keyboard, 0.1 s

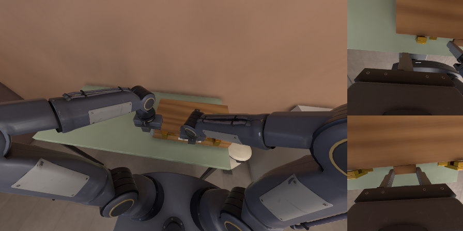R 89 551 280, 5 97 23, 99 -1 -16, 60. L -104 489 282, 0 100 0, 99 0 -16, 0. Base. Camera 651, 0 78 62, 100 0 0

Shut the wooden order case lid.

R> z16
